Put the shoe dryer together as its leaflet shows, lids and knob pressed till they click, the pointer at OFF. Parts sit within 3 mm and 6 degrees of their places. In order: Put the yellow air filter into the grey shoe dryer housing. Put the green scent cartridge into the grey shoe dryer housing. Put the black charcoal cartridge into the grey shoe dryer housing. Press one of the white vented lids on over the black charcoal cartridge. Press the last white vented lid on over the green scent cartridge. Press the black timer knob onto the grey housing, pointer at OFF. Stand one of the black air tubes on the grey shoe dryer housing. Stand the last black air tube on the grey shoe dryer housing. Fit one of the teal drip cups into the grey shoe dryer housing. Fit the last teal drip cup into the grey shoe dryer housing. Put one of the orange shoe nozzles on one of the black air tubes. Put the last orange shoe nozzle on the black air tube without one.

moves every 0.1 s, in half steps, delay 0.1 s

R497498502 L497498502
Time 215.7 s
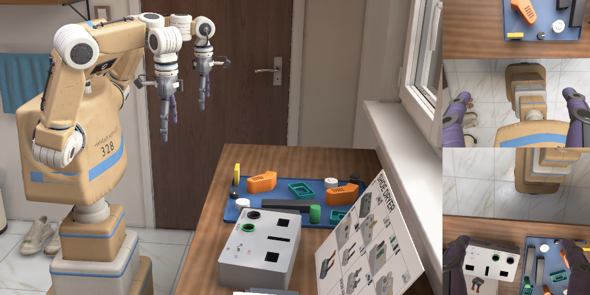C522 R466614572500600500511500599126t500426646i500574647e411556562 L489618652500600500489500401126t500575646i500426647e433564682

R497494502 L497494502
R497486502e504490502 L497486502e500488504
R497474502e504478500 L497476502e500474507
R497464502e504466500 L497464502499500498500e501462506
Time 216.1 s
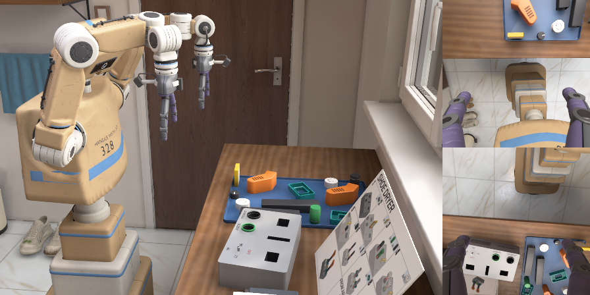C522 R465612572500600500511500599126t500426646i500574647e410556563 L488617652500600500489500401126t500575646i500426647e433563682

R497456502e502460508 L497454502e499460503
R498446501e501458522 L494442501e496456500
R498442501e501458525 L494440501499500498500e495456499
R498450504e503458512 L495446503e497458499
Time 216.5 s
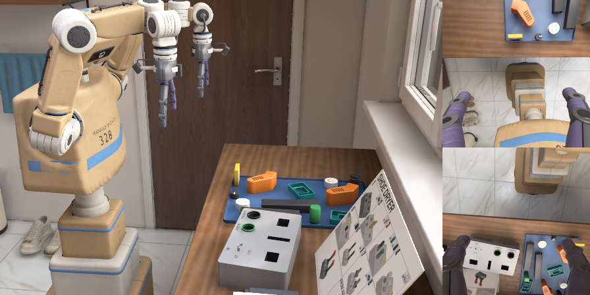C522 R465602572500600500511500599126t500426646i500574647e410547565 L488606652501600500489500401126t500575646i500426647e431554683

R499454503e504460507 L495448503e497458499
R498454501e505458504 L494448501499500498500e499456498
R498454501e504458502 L494450501e497456499
R497454502e504458502 L495450503e499458498
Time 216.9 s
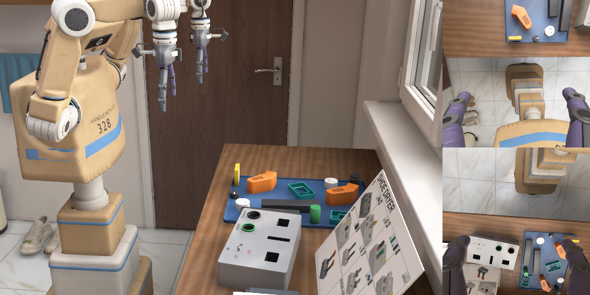C522 R465593572500600500511500599126t500426646i500574647e410538567 L487595652502600499489500401126t500575646i500426647e430544683

R497454502e505460504 L495450503e499458498
R497454502e505458501 L497452502e499458498
R498452501e505458504 L497448502501500497500e499456498
R498454501e505458501 L495450503e499456498
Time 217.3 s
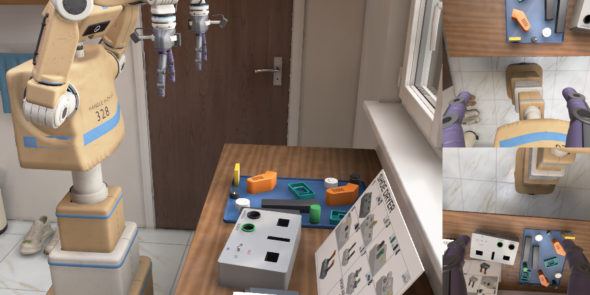C522 R465583572500600500511500599126t500426646i500574647e410528567 L487585652503600499489500401126t500575646i500426647e429534683

R497454502e504458502 L494450501e499456498
R497456502e504460502 L495454503e502460499
R497454502e505460504 L497452502e502460499
R498454501e504458502 L497452502e503458498
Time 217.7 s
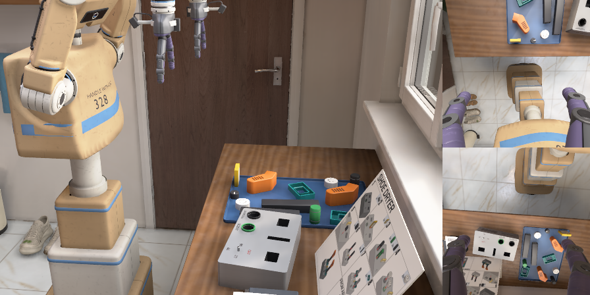C522 R465574572500600500511500599126t500426646i500574647e410519567 L486575652504600499489500401126t500575646i500426647e428524683

R498458501e504458495 L497456502e504458500
R497466502e506460483 L497464502e505458501
R497476502e508470482 L497474502e506468503
R497486502e507486492 Le505484501
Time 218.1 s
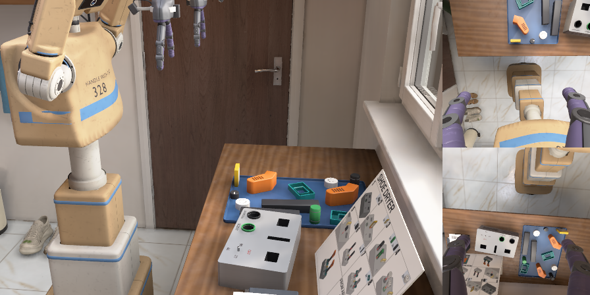C522 R465566572500600500511500599126t500426646i500574647e410510565 L486567652503600500489500401126t500575646i500426647e428515683

hold
hold
R497496502
hold
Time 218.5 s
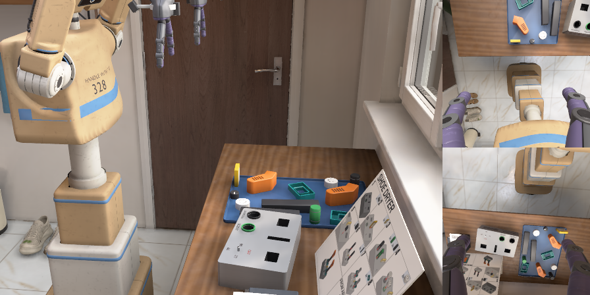C522 R466565572500600500511500599126t500426646i500574647e410508564 L486566652503600500489500401126t500575646i500426647e429513684

L497496502
B502500497
B507499489
B514498478
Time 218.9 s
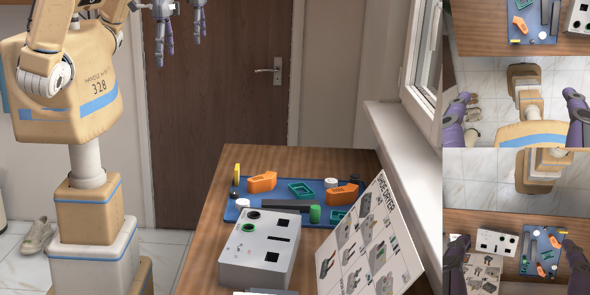C522 R465565571500600500512500599126t500426646i500574647e410508564 L487566651504600499488500401126t500575646i500426647e429513684

B521497469
B528496459
B532494451
B537493444
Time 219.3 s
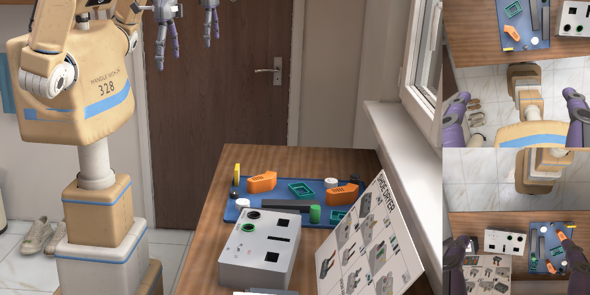C522 R468565561500600500522500598126t500426646i500574647e413508560 L497566638503600499478500402126t500575646i500426647e441513677

B540493440
B544492434
B544492433
B544492433
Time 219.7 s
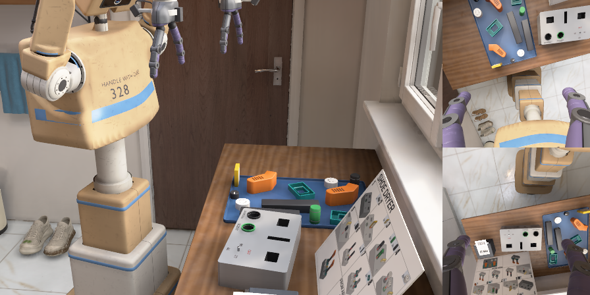C522 R469565542500600500539500592126t500426646i500574647e414508551 L512566613503600499461500408126t500575646i500426647e463513662

B543492434
B541493439
B537494445
B533495451
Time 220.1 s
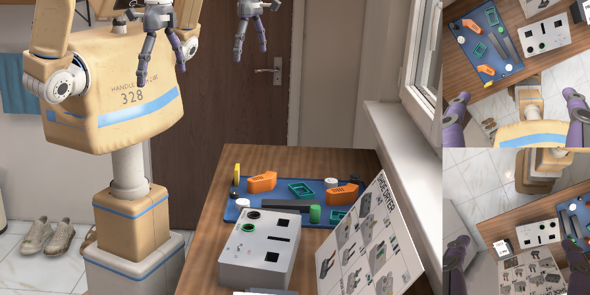C522 R467565523500600500555500583126t500426646i500574647e414508542 L522566584503600498444500417126t500575646i500426647e483513642

B527495459
B521496468
B515498477
B508499488
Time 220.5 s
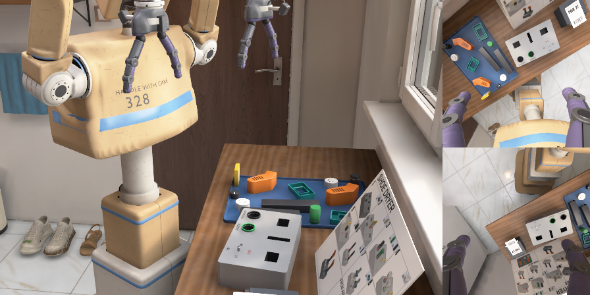C522 R464565511500600500564500576126t500426646i500574647e413508536 L526566566503600498435500424126t500575646i500426647e494512626

hold
hold
hold
hold
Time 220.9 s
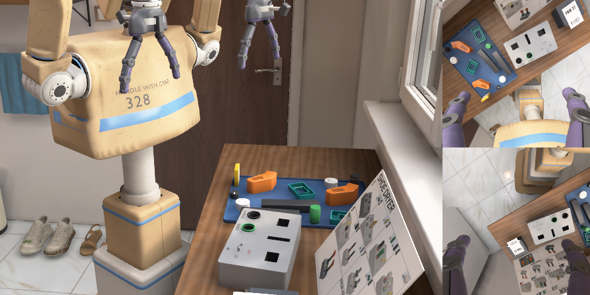C522 R463565510500600500565500576126t500426646i500574647e413508535 L525566564503600498434500424126t500575646i500426647e496512624

hold
hold
hold
hold
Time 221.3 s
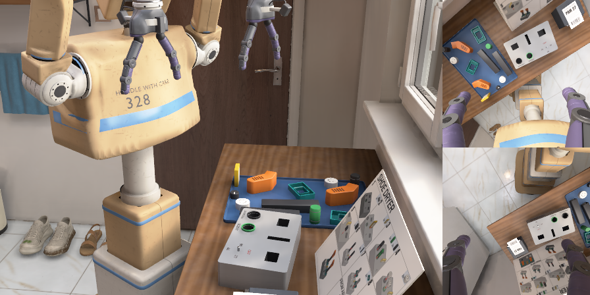C522 R464565510500600500565500576126t500426646i500574647e414508535 L526566564503600498435500424126t500575646i500426647e496513623

L498500520t500493500i500507500
L499508538499498503500t500488500i500512500
L497532559500494507500t500488500i500512500
L497558575503490512500t500491500i500511500e576492564
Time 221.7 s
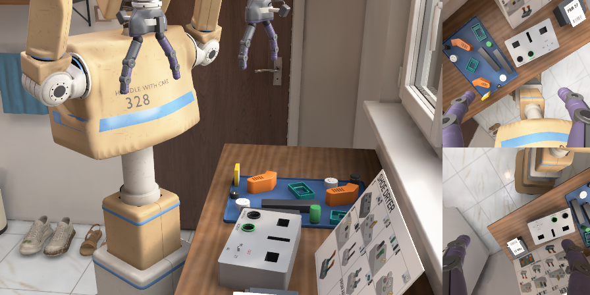C522 R463565510500600500565500576126t500426646i500574647e414508535 L526568569501600497435499424114t500566646i500435647e498511627

L498578584504486514500t500493500i500511500e612514567
L499584586505486516500t500495500i500511500e629534567
L501586585506486518500t500495500i500511500e617546566
L498588584506484518500t500494500i500504500
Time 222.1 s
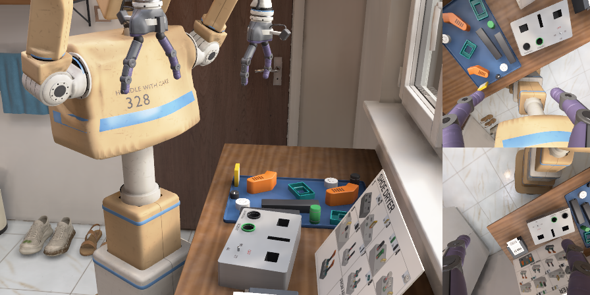C522 R464565510500600500565500576126t500426646i500574647e414508535 L525585586491600499443494418092t500557646i500448647e519513642

L493588580507484517500t500493500i500504500
L492588578508484518500t500492500i500503500
L494590577508484518500t500497500i500512499
L497592578507484519500i500502500
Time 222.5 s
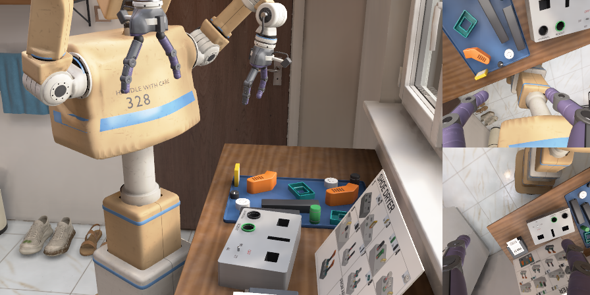C522 R464565510500600500565500576126t500426646i500574647e414508535 L524604602478598502455491411079t500548646i500453647e538525657

L496590576508484518500t500499500
L495590575508484518500
L494590573510484517500
L494592573510484517500e532588544
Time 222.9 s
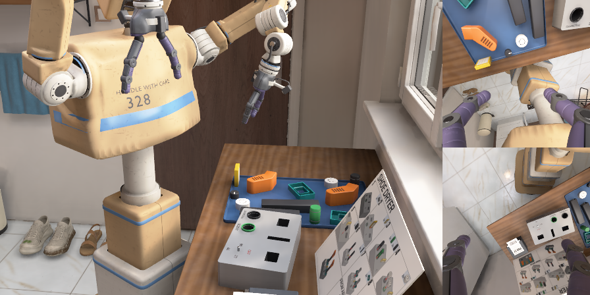C522 R464565510500600500565500576126t500426646i500574647e414508535 L523624619464593503467491406076t500547646i500455647e548540669

L494592573510486517500e525590543
L494592570511486515500e516582539
L494594570510488513500e508580537
L492592567510488513500e504574535
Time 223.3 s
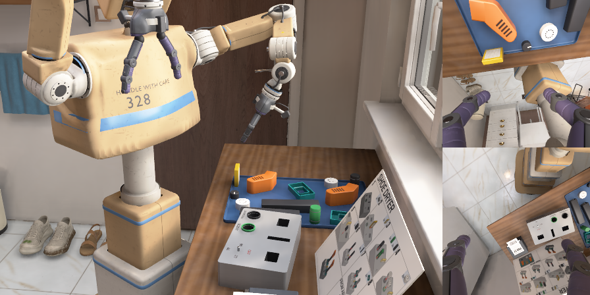C522 R464565510500600500565500576126t500426646i500574647e414508535 L522645634452587506478494403076t500547646i500455647e554558679

L490590563509490511500e500568528
L490582554509492508500e499560514
L491566540506494506500e497550511
L491544524503496501500e501528506
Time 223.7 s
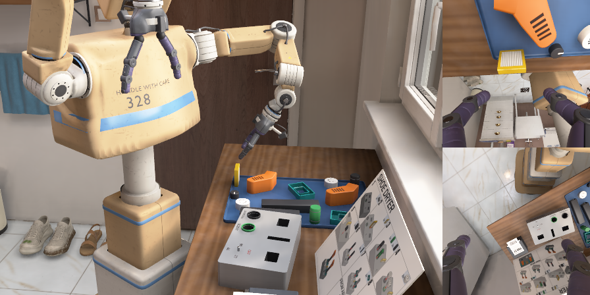C522 R464565510500600500565500576126t500426646i500574647e414508535 L521664647443582508485500401076t500547646i500455647e554573685

L493522511
hold
hold
L497498499500500500500
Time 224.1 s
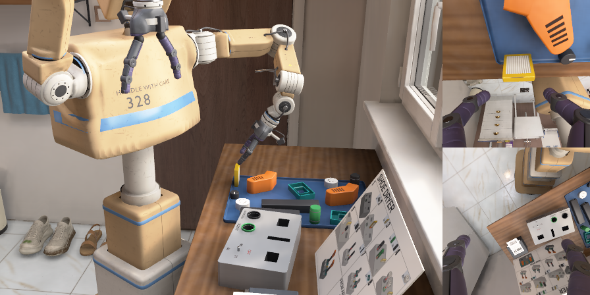C522 R464565510500600500565500576126t500426646i500574647e414508535 L520668649443582508487500401076t500547646i500455647e553577686

hold
L496504498
L492516493e501516490
L487528494e501526490
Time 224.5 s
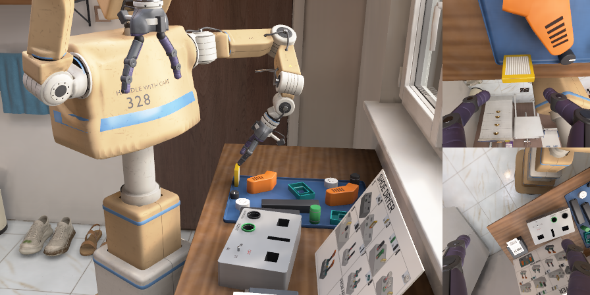C522 R464565510500600500565500576126t500426646i500574647e414508535 L520669649443582508487500401076t500547646i500455647e554577686

L485538497e502526487
L486538499
L488530500
L489520502t500489500i500512500
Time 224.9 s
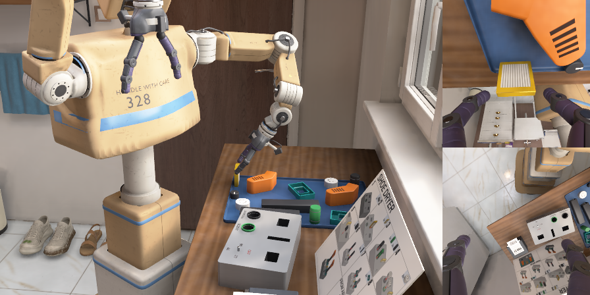C522 R464565510500600500565500576126t500426646i500574647e414508534 L517677648443582508486500401076t500547646i500455647e554583683

L492512502
Lt500490500i500512500
Lt500489500i500511500
Lt500492498i500512497
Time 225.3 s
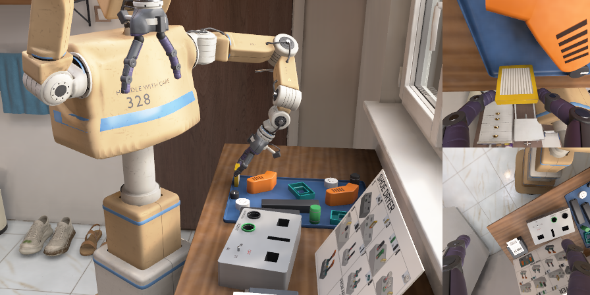C522 R464565510500600500565500576126t500426646i500574647e414508534 L516680648443582508486500401055t500537647i500465647e554584682

Lt500481495i500528492
Lt500471490i500543482
Lt500470490
Lt500469489i500544481
L495494499
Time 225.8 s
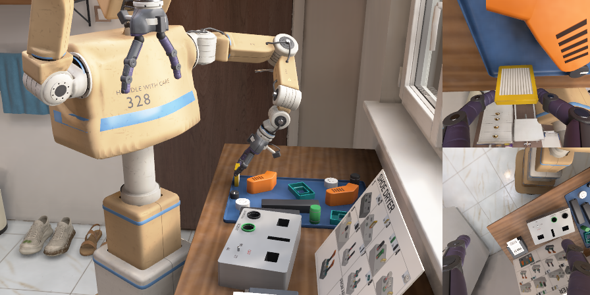C522 R464565510500600500565500576126t500426646i500574647e414508534 L516680648443582508487500401051t500534646i500466646e554584682

Lt500470490
hold
hold
L498478501
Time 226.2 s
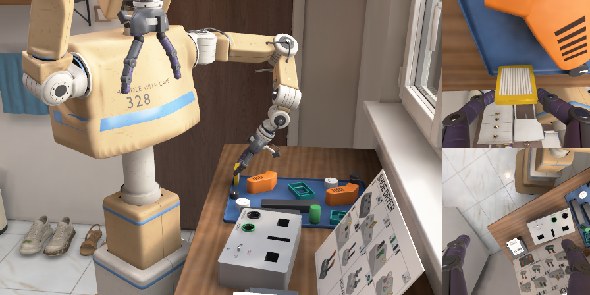C522 R464565510500600500565500576126t500426646i500574647e414508534 L516680648443582508487500401051t500534646i500466646e554584682

L498454497500498500500
L501432474501490497500
L505422449501480495500
L511428420502472492500
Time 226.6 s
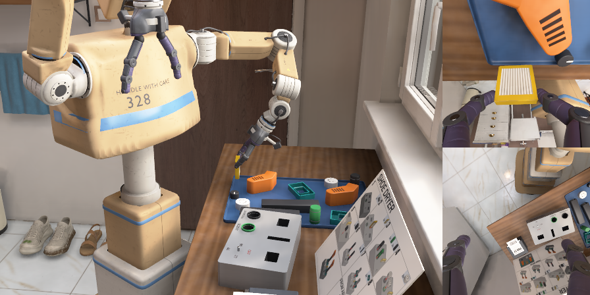C522 R464565511500600500565500576126t500426646i500574647e414508534 L517670645444583505492500400051t500534646i500466646e554581685

L515442399502466492500
L517456389503462494500
L519466385502458492500e514484444
L516474384500456493500e515484443
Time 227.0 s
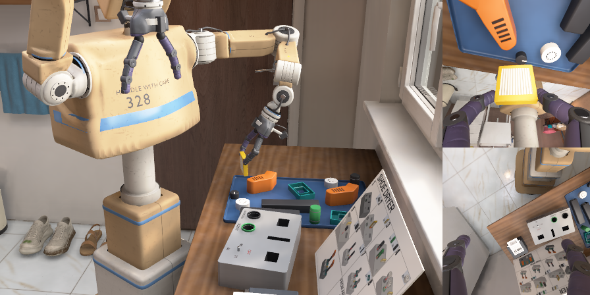C522 R464565510500600500565500576126t500426646i500574647e414508534 L521659623450586493517502401051t500534646i500466646e556576679

L516478384499456494500
L517482382497454495500
L517486382498452497500
L519488381496452498500
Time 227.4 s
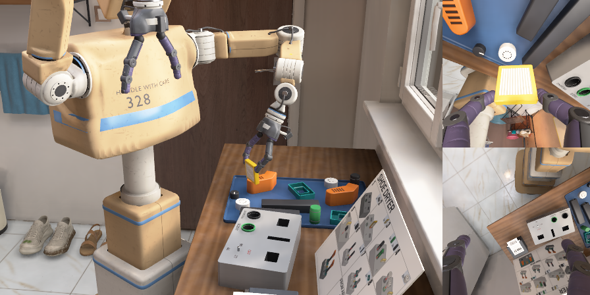C522 R464565510500600500565500576126t500426646i500574647e414508534 L525655599458588478547501412051t500534646i500466646e558574667

L519492381496452498500
L517494382495452499500
L519498381494452501500
L518502383492456502500
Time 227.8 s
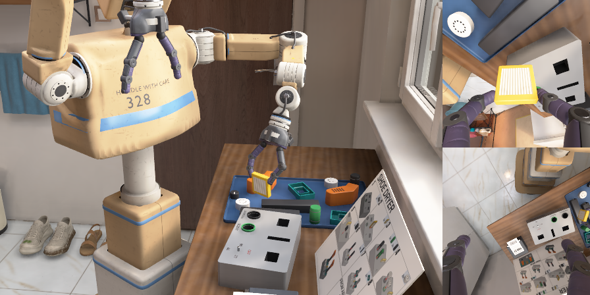C522 R464565510500600500565500576126t500426646i500574647e414508535 L530654573468588464574500433051t500534646i500466646e559576652

L518504383490458503500
L519506385490460503500e480520421
L518512388490462503500e475520420
L516516403492468502500
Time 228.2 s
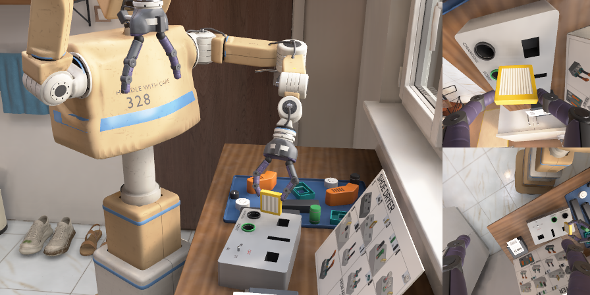C522 R464565510500600500565500576126t500426646i500574647e413508534 L535655548477584451590500457051t500534646i500466646e556580637

L512518424494476501500
L509520448496484500500
L506520471
L504512491497498499500
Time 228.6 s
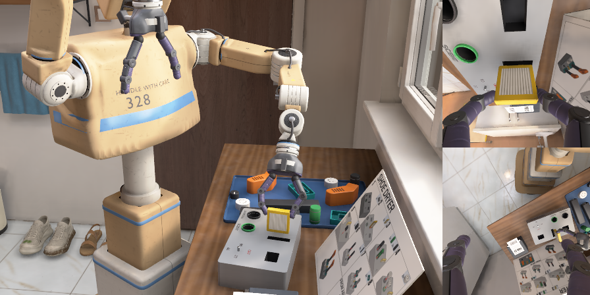C522 R464565510500600500565500576126t500426646i500574647e413508535 L537659533483582446596501471051t500534646i500466646e550584625

L500502500
hold
hold
hold
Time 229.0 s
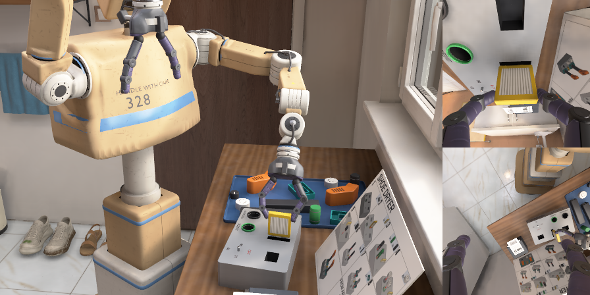C522 R464565510500600500565500576126t500426646i500574647e413508535 L538661532483582445596500471051t500534646i500466646e549586624

hold
hold
L499498503
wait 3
L497500502
L495502499
L494504497
L496506498
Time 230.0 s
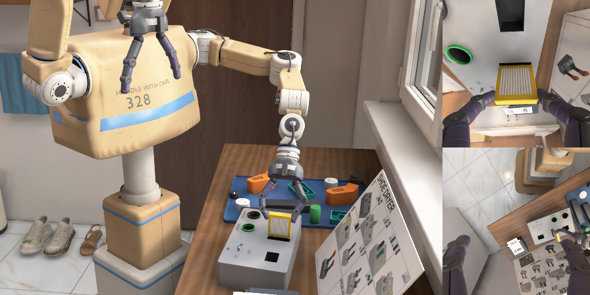C522 R464565510500600500565500576126t500426646i500574647e413508535 L538661532483582445596500471051t500534646i500466646e549586623

L498508501
L499510503
L499508503499500498500
L498508501
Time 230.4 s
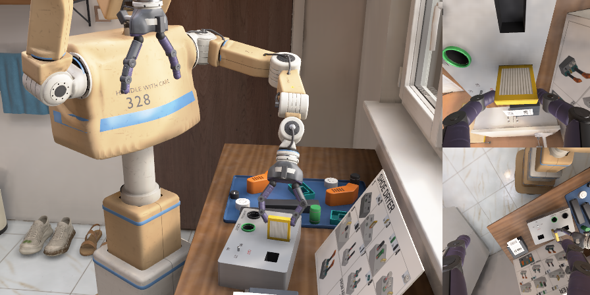C522 R464565510500600500565500576126t500426646i500574647e413508535 L537664532483582445596500471051t500534646i500466646e549588623

L497508502
L497510502
L498508501
L498508501
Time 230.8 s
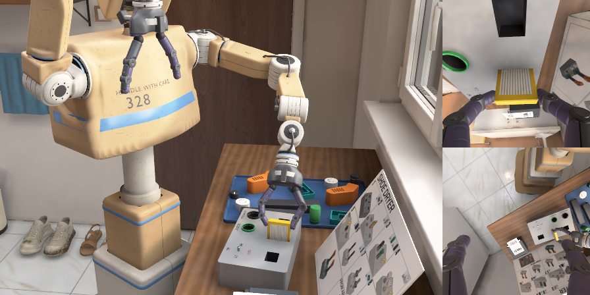C522 R464565510500600500565500576126t500426646i500574647e413508535 L537666531484582445596500471051t500534646i500466646e548589623

L498508504
L498508504
L499508503
L498508501
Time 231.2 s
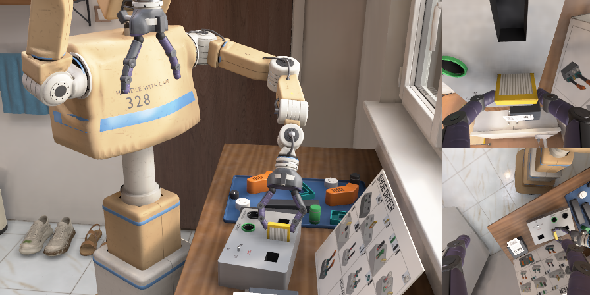C522 R464565510500600500565500576126t500426646i500574647e413508535 L537668532484582445596500471051t500534646i500466646e548591622

L497510502
L497510502
L499508503
L499508503
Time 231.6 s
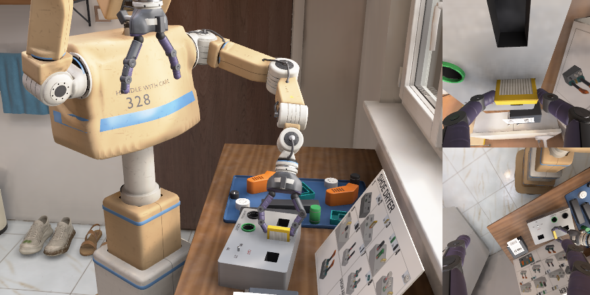C522 R464565510500600500565500576126t500426646i500574647e413508535 L537671531484582445596500471051t500534646i500466646e547592622

L498508501
L498508501
L499508503
L498508504
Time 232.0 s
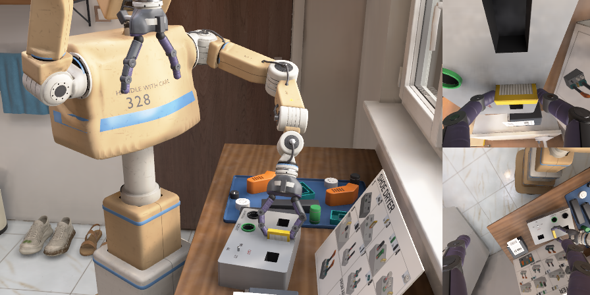C522 R464565510500600500565500576126t500426646i500574647e413508535 L537673531484582445596500471051t500534646i500466646e547594622

L498496501
hold
L498496501
hold
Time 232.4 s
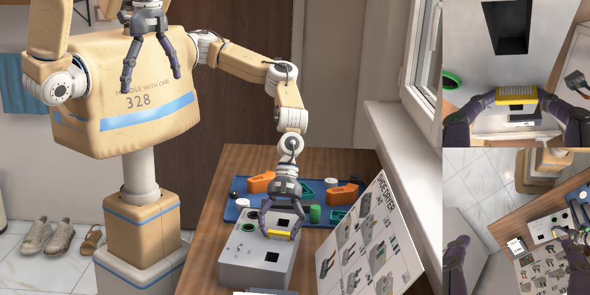C522 R464565510500600500565500576126t500426646i500574647e414508535 L537674531483582445596500471051t500534646i500466646e546594621

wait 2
Lt500471491i500542483
Lt500486497i500522495
Lt500501500i500500501
Lt500502500i500498500
Lt500504500i500496500
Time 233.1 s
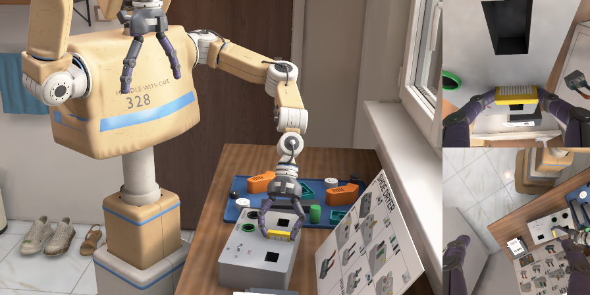C522 R464565510500600500565500576126t500426646i500574647e413508535 L537674531484582445596500471054t500536646i500465647e547594622

Lt500508500i500492499
Lt500508500i500491499
Lt500505500i500494500
Lt500501500i500498500
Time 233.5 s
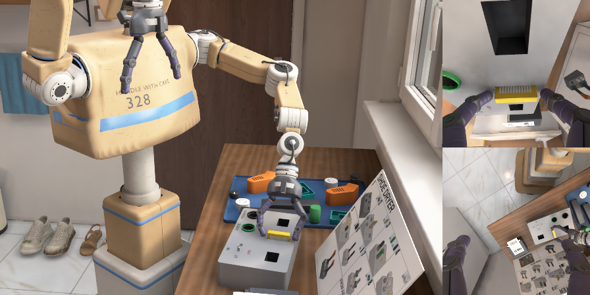C522 R464565510500600500565500576126t500426646i500574647e413508535 L537674531484582445596500471069t500544646i500457646e547594622

L501490509
L506478518503500501500t500498500i500501500
L517466534507498500500t500495500i500511500
L531460554512496497500t500495500
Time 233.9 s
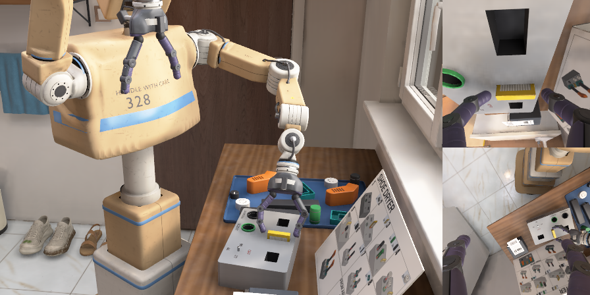C522 R464565510500600500565500576126t500426646i500574647e413508535 L539671534484582446596500472070t500543646i500457646e548593623

L545462573517494497500t500495500i500505500
L555468588521492497500t500495500i500504500
L561476594523490496500t500495500
L562484596523490496500t500497500i500506500
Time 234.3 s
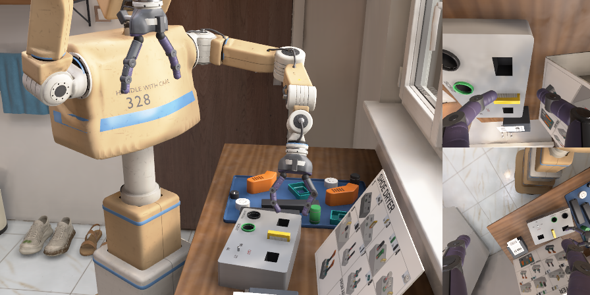C522 R464565510500600500565500576126t500426646i500574647e413508535 L549664550489589456597501477055t500537646i500465646e553585632

L563490597525490495500t500489498i500518496
L563496597525490495500t500495500i500507499
L561504594523490496500t500501501i500496501e508478526
L556514585520492495500t500505501i500490502
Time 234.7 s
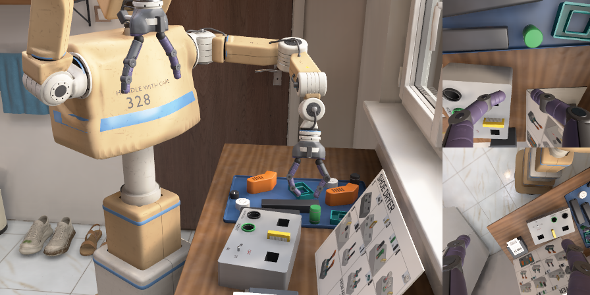C522 R464565510500600500565500576126t500426646i500574647e413508535 L563663570494595470599501485035t500529645i500477645e557579641

L544520565516494495500
L527526542
L512520521506498499500
hold
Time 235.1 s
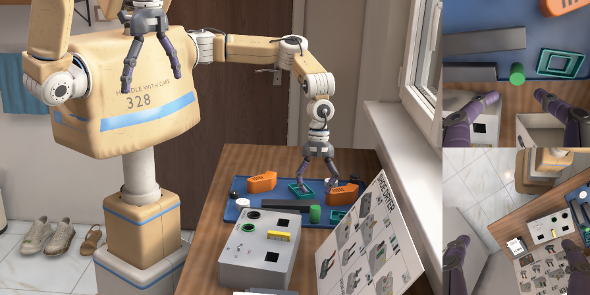C522 R464565510500600500565500576126t500426646i500574647e414508535 L571669583497598478599501488049t500533646i500468646e558578645

hold
hold
hold
L498498501
L497502499
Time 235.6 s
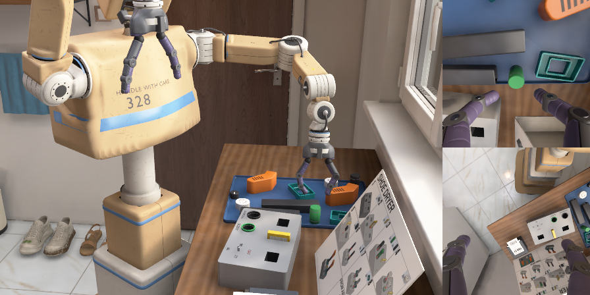C522 R464565510500600500565500576126t500426646i500574647e414508535 L571669583497598480599500489049t500533646i500467646e558579645

L496514498
L497526495499500498500
L496538493
L494542494
